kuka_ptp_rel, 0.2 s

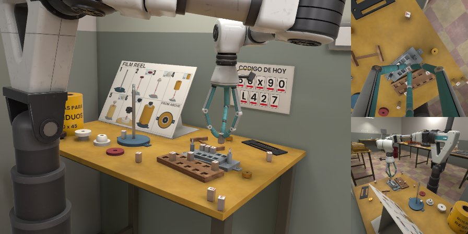R joints 80 56 -86 107 -99 86 26, 464 -213 898, 0 0 -100, -91 -42 0, 15, tips 0 -16 199, 10 6 198, -12 7 199. Torso joints 378. Base. Camera -328 -737 1162, 72 65 -23, 67 -74 3

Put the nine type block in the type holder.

PTP_REL {A1 -0.57, A2 -1.81, A3 -1.45, A4 -1.78, A5 -1.24, A6 -1.61, A7 -2.46}
GRIP(0.3)
